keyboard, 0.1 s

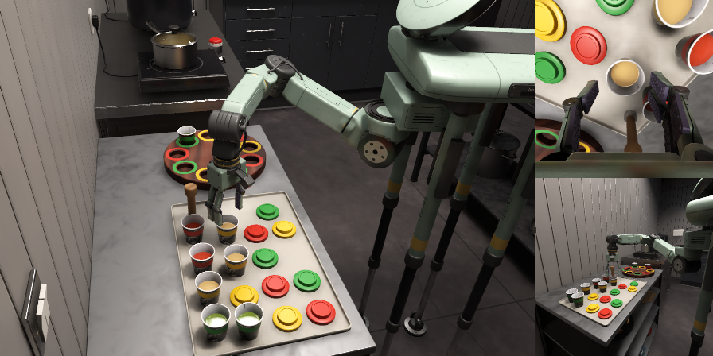R -69 755 937, 0 100 0, -68 0 -73, 70. Base. Camera 1657, 3 57 82, 100 -5 0

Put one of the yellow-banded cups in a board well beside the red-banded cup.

> a1 f1 s1
